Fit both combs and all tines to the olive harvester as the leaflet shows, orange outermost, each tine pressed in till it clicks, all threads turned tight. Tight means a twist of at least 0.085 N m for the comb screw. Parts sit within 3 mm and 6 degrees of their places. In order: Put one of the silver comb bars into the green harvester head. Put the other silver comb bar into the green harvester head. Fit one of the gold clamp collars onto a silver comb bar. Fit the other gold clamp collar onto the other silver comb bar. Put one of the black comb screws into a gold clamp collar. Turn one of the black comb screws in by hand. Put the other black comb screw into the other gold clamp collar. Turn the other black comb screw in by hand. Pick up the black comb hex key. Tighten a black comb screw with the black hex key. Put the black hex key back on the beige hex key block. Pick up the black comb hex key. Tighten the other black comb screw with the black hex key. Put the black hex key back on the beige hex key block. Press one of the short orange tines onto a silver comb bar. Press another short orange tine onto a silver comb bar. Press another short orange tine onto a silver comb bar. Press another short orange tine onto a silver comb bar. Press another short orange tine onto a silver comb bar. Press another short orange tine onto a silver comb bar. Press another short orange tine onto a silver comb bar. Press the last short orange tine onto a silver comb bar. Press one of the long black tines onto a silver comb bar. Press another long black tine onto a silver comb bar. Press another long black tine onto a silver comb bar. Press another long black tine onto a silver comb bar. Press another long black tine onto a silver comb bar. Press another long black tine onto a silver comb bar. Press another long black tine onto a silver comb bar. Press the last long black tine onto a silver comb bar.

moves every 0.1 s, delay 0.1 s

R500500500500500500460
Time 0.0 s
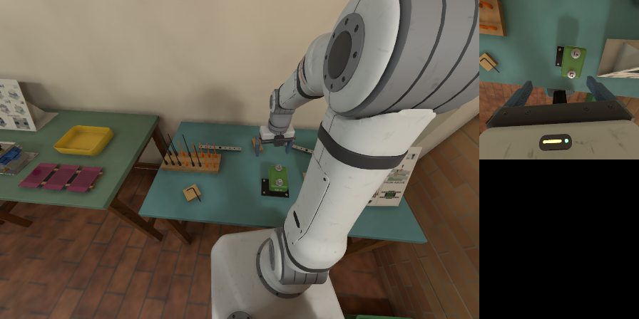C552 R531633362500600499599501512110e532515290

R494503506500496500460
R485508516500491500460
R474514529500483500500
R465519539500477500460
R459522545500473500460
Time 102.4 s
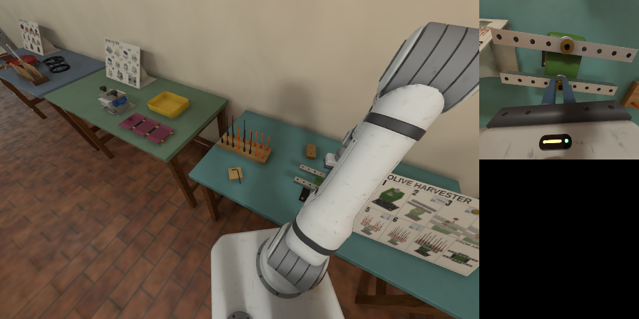C552 R599664355500600500404500529012e566529314

R497500510
R492499493
R491499481
R495500480
R502500489
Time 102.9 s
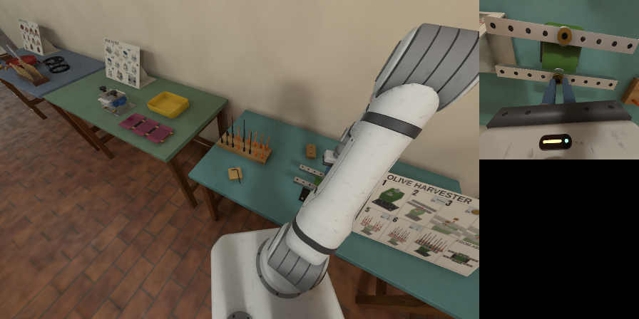C552 R597664354501600501404501529013e565528312

R508500506
R509500519
R504500520
R497500510
R491499492
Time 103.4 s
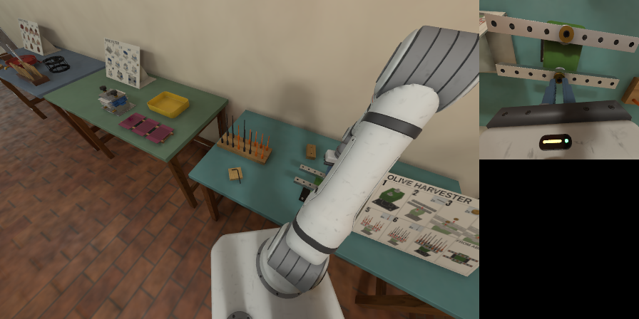C552 R599664358500600500404500529011e566530314

R491499480
R495500479
R502499489
R508500507
R509500519
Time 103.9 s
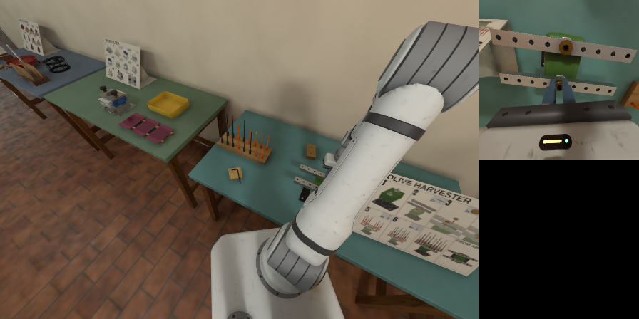C552 R598664353501600500404500529012e566529312

R504500520
R497500511
R492500493
R491499481
R495499480
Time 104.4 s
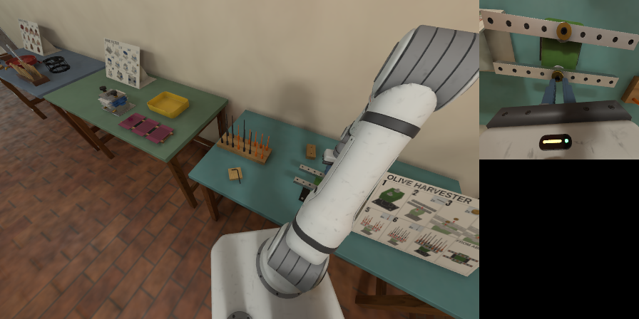C552 R598664356501600501404501529013e564529312

R502499488
R508500506
R509501519
R504500521
R497500511
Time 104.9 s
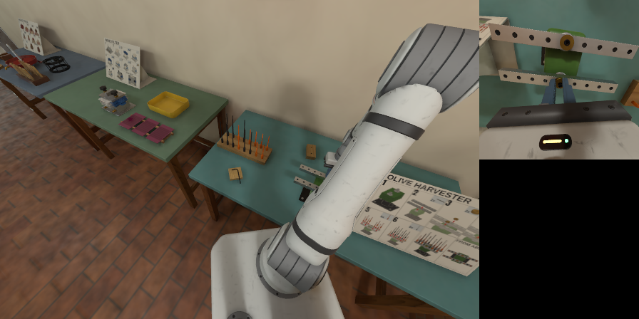C552 R599664357500600500404500529012e566530314

R492500493
R491500480
R495500479
R503499490
R508499507
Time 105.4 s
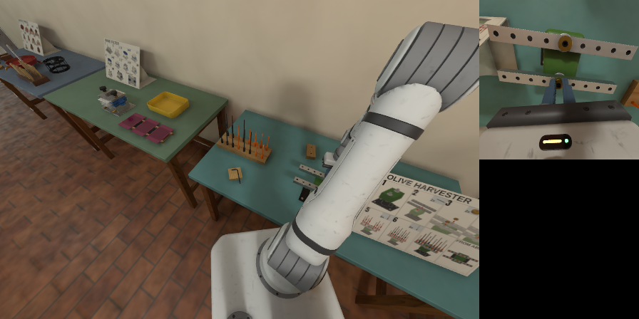C552 R597664353501600500404501529011e565528312

R509500518
R505500514
R499500501
R497500494
hold
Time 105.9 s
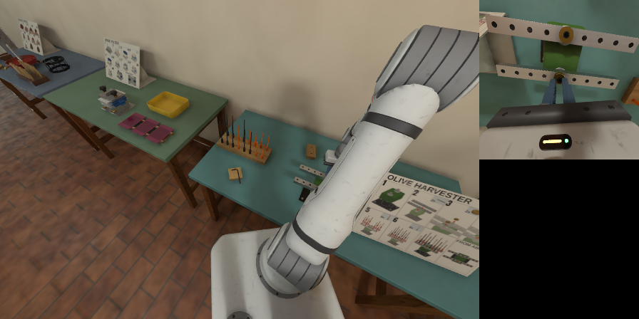C552 R598664356500600500404500529011e566529313

hold
R500500501
hold
hold
hold
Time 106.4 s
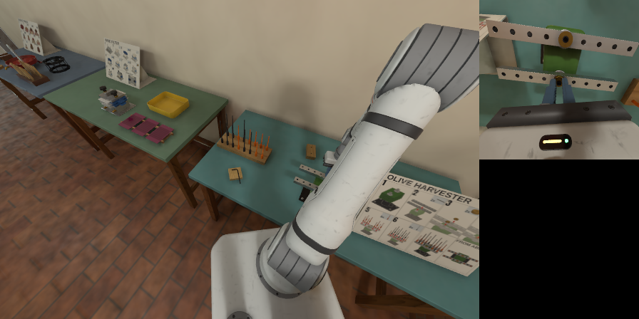C552 R598664355500600500404500529011e565529313

R499500506
R498500509
R495500499
R493500488
R496500483
R502499489
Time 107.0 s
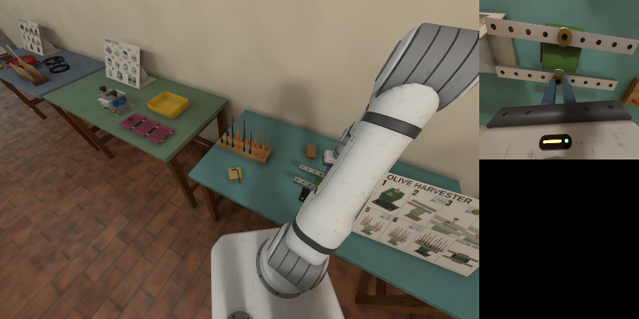C552 R597664354501600500404501529012e564528311

R508500506
R509501520
R504500521
R497500511
R492500493
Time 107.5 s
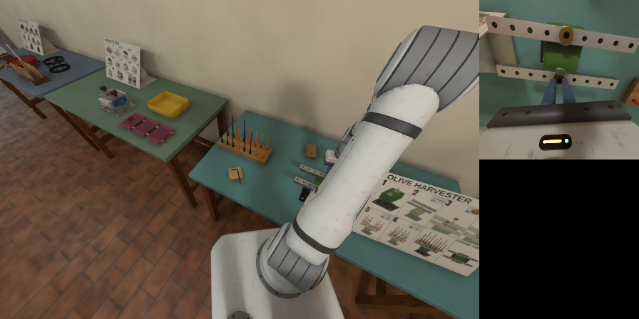C552 R599664358500600500404500529011e565530314

R491500480
R495500479
R502499489
R508500507
R509500518
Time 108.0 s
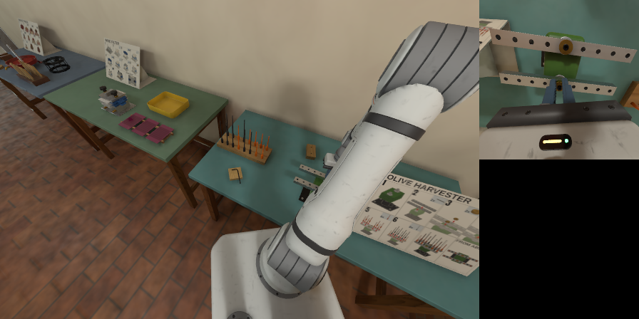C552 R598663353500600500404500529013e566529312

R505500514
R499500501
R497500495
hold
R500500500
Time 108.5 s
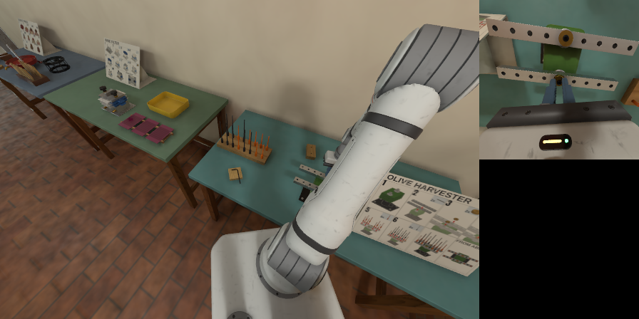C552 R598664356500600500404500529011e566529313

hold
hold
hold
hold
R496486500500500501504
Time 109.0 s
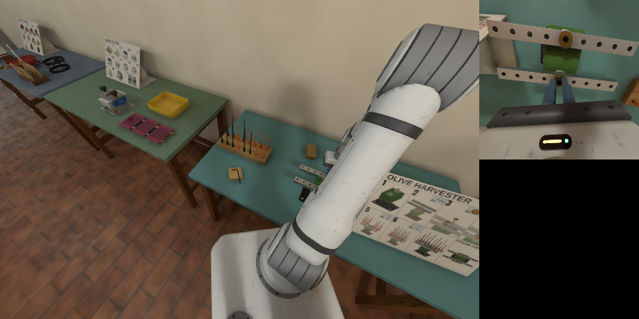C552 R598664355500600500404500529011e565529313

R489475501500499502500
R469477506500495505500
R447491510500492508500
R434505513500490511500
R431512512501490512500
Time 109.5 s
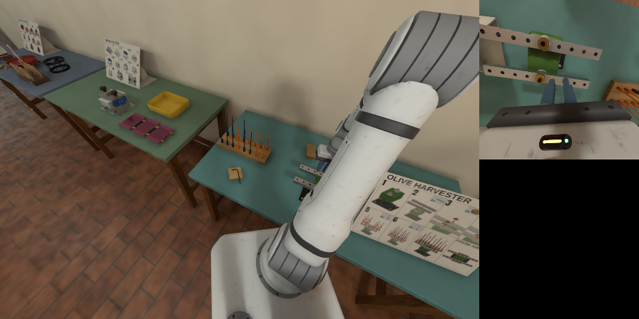C552 R580657359491600500402491520015e557525310

R431515511501490512500
R431517511501490512500
R430516512500490512500
R430516511500490512500
R430516511501490512500
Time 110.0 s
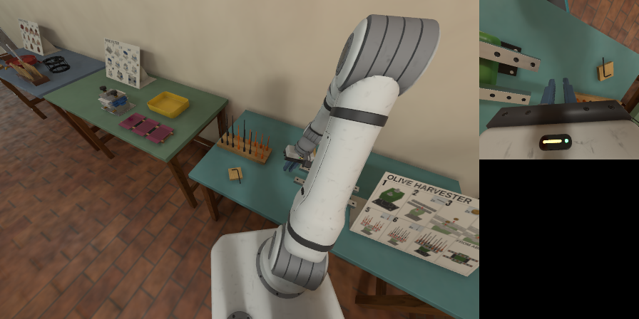C552 R546665365472596497404472503015e548529321

R430517511501490512500
R431517511501490512500
R432519511501490512500
R439527510501491511500
R450536508500493509500
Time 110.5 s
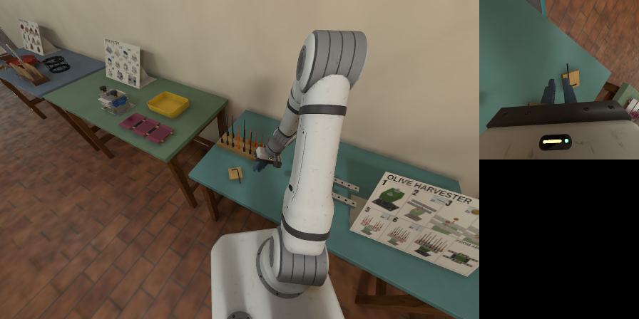C552 R513674370456589492412455487015e537538335

R469535505500495506500
R485528502
R496517500
R499510500
hold
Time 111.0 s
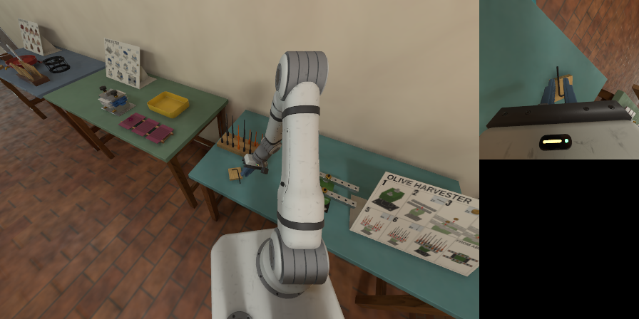C552 R504686371451587490415450483015e533548346

R500501500
hold
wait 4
R496509493500502501500
R492519488500503501500
R489525488
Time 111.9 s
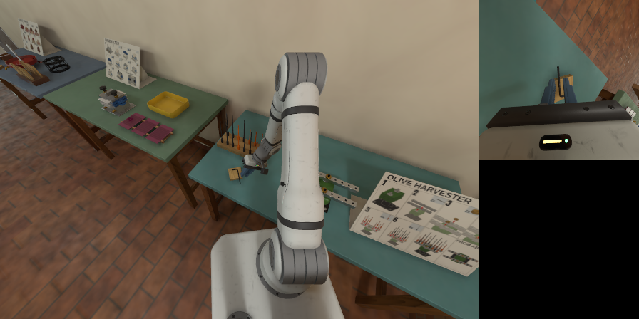C552 R503689370451586491415450485015e532550348

R489522494
R491516497
R494510499
R496506500
R497505499
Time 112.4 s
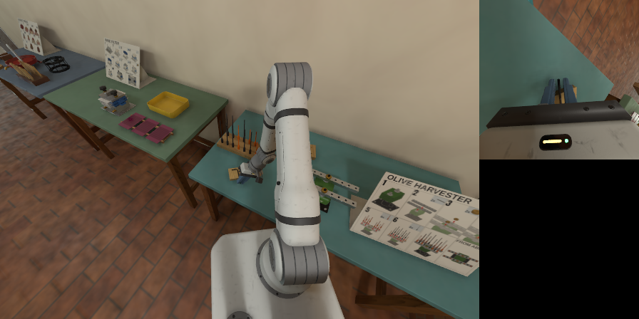C552 R499698367450586491415450485015e529556352

hold
hold
hold
hold
R500500500500500500484
hold
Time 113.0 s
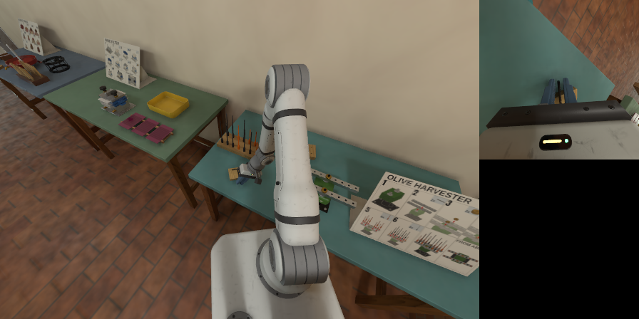C552 R498699367450586491415450485015e528557352

hold
hold
hold
hold
R500497500
R500485500
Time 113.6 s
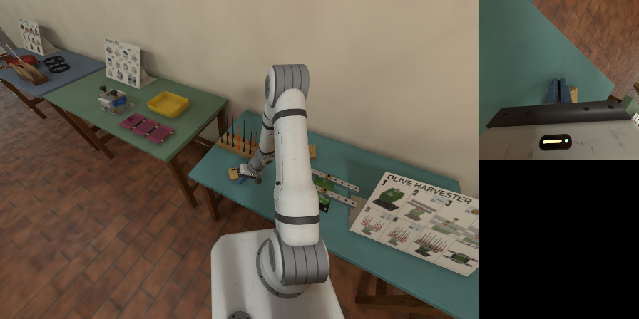C552 R498698367450586491415450485004e528557352

R500472499501498500500
R502465491505485502500
R503466482508471504500
R506475477511462506500
R507484474511458507500
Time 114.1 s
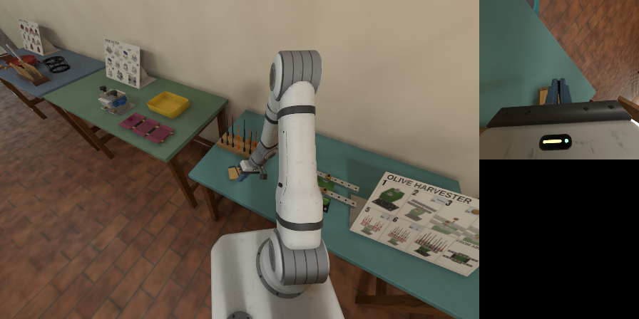C552 R500684362451586484427449454004e530545343

R509490473511457507500
R510490474511457508500
R511490474511457510500
R513490474510457511500
R515490475509458511500
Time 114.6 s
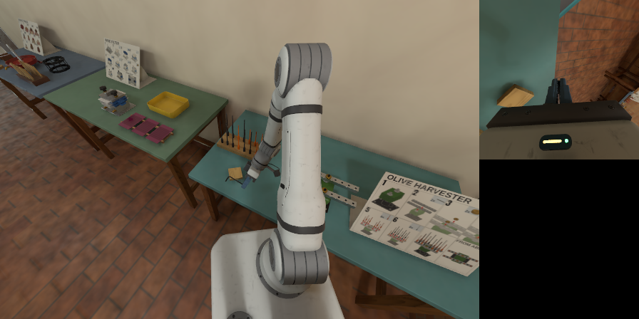C552 R505679348456583466488457410004e531542340

R516490475508458512500
R517490475508458513500
R519490476507458514500
R520489476506458515500
R522489478505458515500
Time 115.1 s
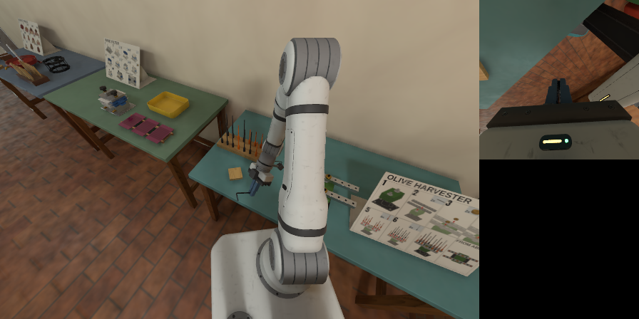C552 R514674336468580449560476424004e533538336

R523489479504458516500
R524489479502458516500
R526490480501458517500
R527489482500458518500
R528489484499458518500
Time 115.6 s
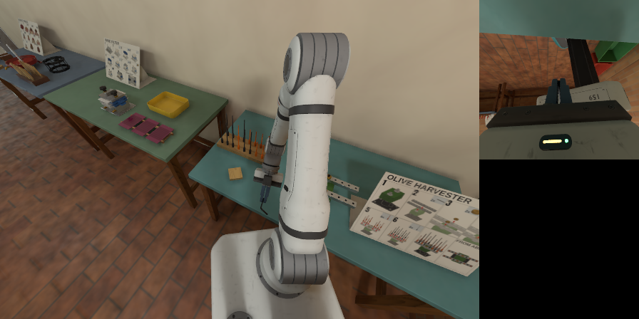C552 R526668326487576436599504484004e534536333

R529489485498459518500
R530489486496459518500
R531489489494460519500
R532489491492460519500
R532489492491460519500
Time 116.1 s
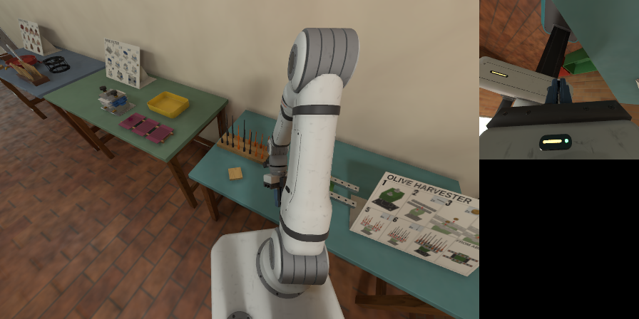C552 R542663319509571430580537548004e535534330

R533488493490460518500
R533488495488460518500
R534488498487461518500
R534488500485461518500
R534488502483462517500
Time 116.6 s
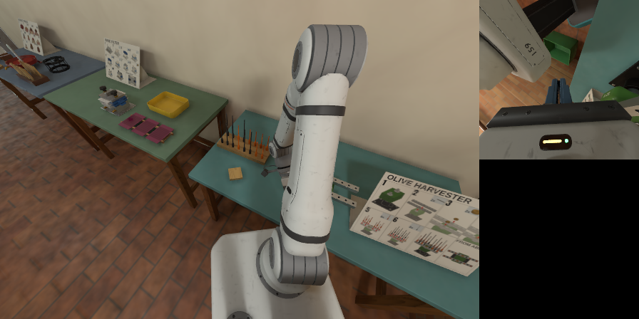C552 R558657317535563431518567572004e536532328

R533488504481462516500
R533488506479463515500
R532487507478463514500
R531488509477464513500
R529488511478467512500
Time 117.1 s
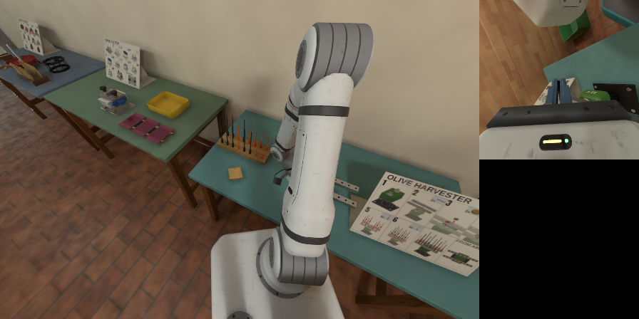C552 R575651320561553441460585535004e537531327

R522491509482474509500
R514494506488483505500
R507497503493490503500
R504498503496495502500
hold
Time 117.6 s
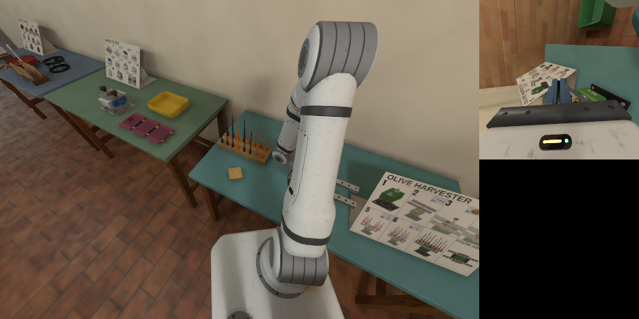C552 R582648323571549450446584504004e538531326

hold
hold
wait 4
R497499502500509500500
R493499504500518500500
R490499507500527500500
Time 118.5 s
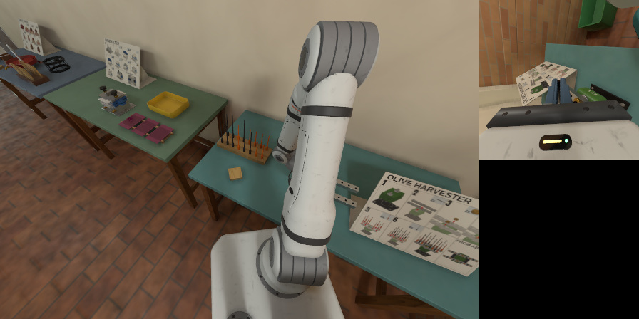C552 R581648324567549445446584508004e539532327

R487498507500530500500
R489498506500527500500
R492499504500519500500
R495499503500511499500
R497499501500506499500
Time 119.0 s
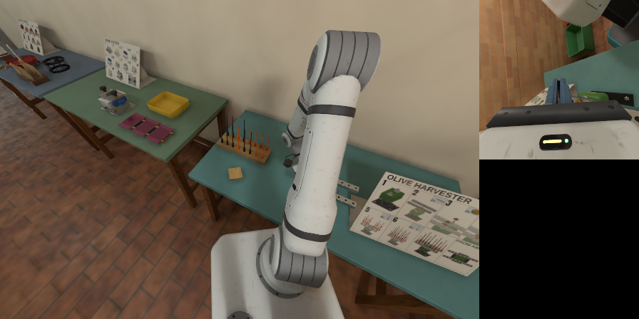C552 R576647327540549422454584529004e545536332

hold
R500500500
hold
hold
hold
hold
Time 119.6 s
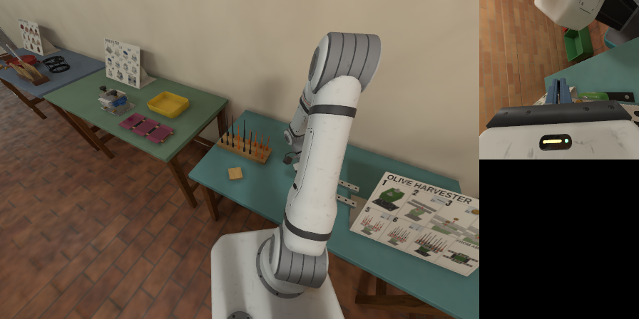C552 R576647327537549421455584531004e545536332

hold
R497503498
R494506496501499500500
R494507496
R497506498
R500506498
R502505499
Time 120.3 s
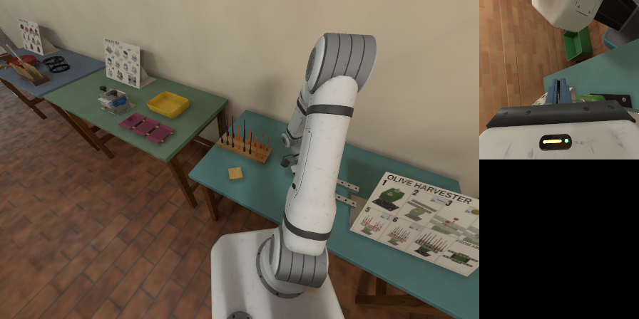C552 R574650326538549422455584531004e544537334

R502503499
R502501501
R502501502
R502502502500500500500
R500506500504500495500
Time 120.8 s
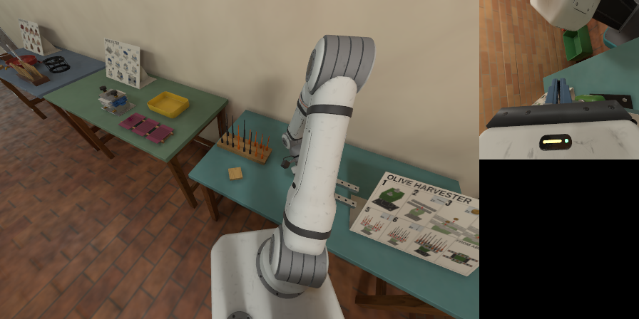C552 R575651326538549422456584531004e545538334

R496510498507500490500
R494512496509500487500
R493512497509502487500
R492509505505512492500
R490504513502524497500
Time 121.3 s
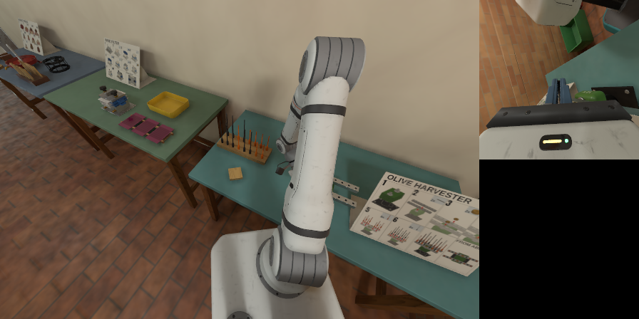C552 R573656325546550427473587542004e542540337

R491502520500531500500
R493501521500533501500
R494501522500533502500
R497501522500533502500
R500501523500532502500
